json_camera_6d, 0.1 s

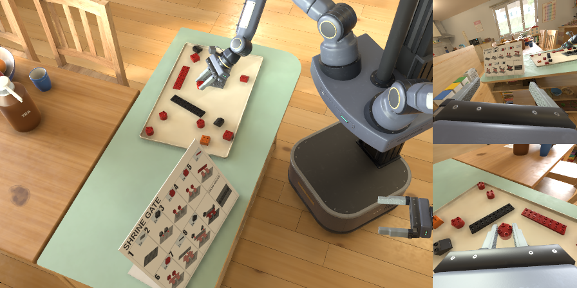R -63 -242 1891, -71 60 38, -36 -77 53, 31. L 464 198 1314, -96 -3 29, 25 -59 77, 110. Base. Camera 2220, -7 -55 -83
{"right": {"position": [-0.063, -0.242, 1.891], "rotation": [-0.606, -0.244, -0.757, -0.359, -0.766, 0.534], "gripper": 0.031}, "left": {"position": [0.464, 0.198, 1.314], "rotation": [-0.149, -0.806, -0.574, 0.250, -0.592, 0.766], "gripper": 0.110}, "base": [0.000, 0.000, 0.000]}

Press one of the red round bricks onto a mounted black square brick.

{"right": {"position": [-0.034, -0.280, 1.910], "rotation": [-0.624, -0.287, -0.726, -0.268, -0.795, 0.545], "gripper": 0.000}, "left": {"position": [0.464, 0.198, 1.314], "rotation": [-0.149, -0.806, -0.573, 0.250, -0.591, 0.767], "gripper": 0.110}, "base": [0.000, 0.000, 0.000]}
